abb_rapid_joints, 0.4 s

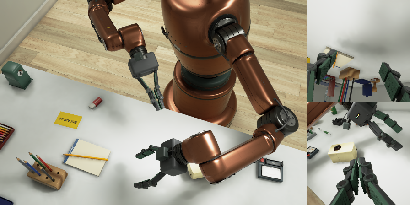R joints 104 17 -61 85 -92 38 -1, 486 394 167, 1 90 -44, 100 -1 0, 3. L joints 6 80 31 86 -80 73 147, 629 557 88, 63 -29 -72, 43 90 2, 90. Torso joints 176. Camera 699 877 993, -20 -51 -84, -91 41 -2
T_ROB_R: MoveAbsJ [103.6,17.2,-61.3,85.1,-91.7,37.8,-1.2], vmax, fine, tool0;
T_ROB_R: g_MoveTo 3.1;
T_ROB_L: MoveAbsJ [6.2,79.8,30.6,86.4,-79.9,72.8,147.2], vmax, fine, tool0;
T_ROB_L: g_MoveTo 90.0;
Set_torso [175.9];

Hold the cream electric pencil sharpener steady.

T_ROB_R: MoveAbsJ [103.7,17.2,-61.3,85.1,-91.7,37.9,-1.0], vmax, fine, tool0;
T_ROB_R: g_MoveTo 0.0;
T_ROB_L: MoveAbsJ [-12.9,70.9,56.5,92.2,-80.0,82.9,145.4], vmax, fine, tool0;
